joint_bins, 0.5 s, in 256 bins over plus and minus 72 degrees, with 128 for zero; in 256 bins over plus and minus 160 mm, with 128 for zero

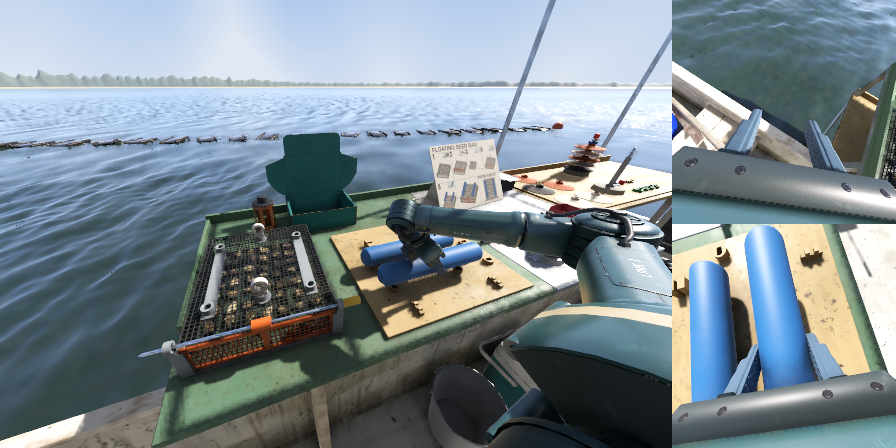R joints 77 72 -87 106 -124 107 130, 401 -487 77, -8 -59 -80, -99 14 0, 55. L joints 71 81 -64 119 -128 69 57, 513 404 197, 72 18 -67, 24 -97 0, 56. Torso joints 395. Base. Head -27 32. Camera 109 -42 486, 76 -39 -52, -46 -89 0

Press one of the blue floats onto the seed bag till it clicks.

158 115 120 134 140 142 118 103 132 128 124 128 128 128 128 129 127 128 128 128 128 128
